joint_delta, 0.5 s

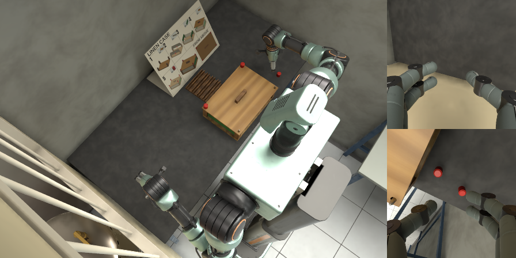R joints -12 56 78 50 -80 48, 311 -605 948, -17 -11 -98, 56 -83 -1, 40, tips 0 -29 145, 12 28 146, -12 28 147. L joints -15 11 133 12 -95 9, 399 248 1067, 38 -5 -92, -93 -2 -38, 40, tips 0 29 145, 12 -28 147, -12 -28 147. Torso joints 926. Base. Camera 53 354 2368, 24 -29 -93, -80 -60 -2

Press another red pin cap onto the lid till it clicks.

R526475352493576392501t500500500i500501500m500500500 L501500499500500500501t500500500i500500500m500499500 B500500500
